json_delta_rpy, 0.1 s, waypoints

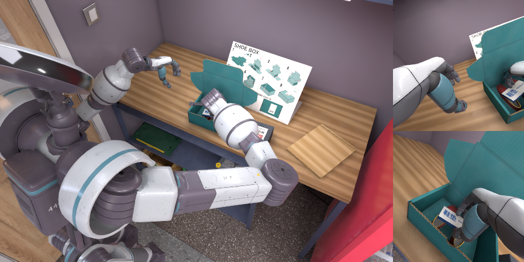R 721 -33 917, 6 3 -100, 92 39 7, 39, tips 21 29 153, 29 87 154, 6 90 154. L 689 200 1057, 20 -24 -95, -98 -13 -17, 60, tips 21 -18 153, 30 -98 154, 6 -98 155. Base. Camera -82 -587 1953, 49 42 -77, 60 -80 -6

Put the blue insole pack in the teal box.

{"right": {"position": {"x": -0.9, "y": -1.0, "z": -3.5}, "rotation": {"roll": 0.0, "pitch": 0.5, "yaw": -0.1}, "grip": 0.47, "thumb": {"thumb_x": 0.0, "thumb_y": -9.4, "thumb_z": 0.0}, "index": {"index_x": 0.0, "index_y": 10.8, "index_z": 0.9}, "middle": {"middle_x": 0.0, "middle_y": 10.0, "middle_z": -0.1}}, "left": {"position": {"x": 0.9, "y": -0.5, "z": -0.3}, "rotation": {"roll": -0.2, "pitch": 0.1, "yaw": 0.3}, "grip": 0.51, "thumb": {"thumb_x": 0.1, "thumb_y": -0.2, "thumb_z": 0.0}, "index": {"index_x": 0.0, "index_y": 0.4, "index_z": 0.0}, "middle": {"middle_x": 0.0, "middle_y": 0.5, "middle_z": 0.0}}, "base": {"forward": 0.1, "left": -0.2, "turn_left": -0.1}}
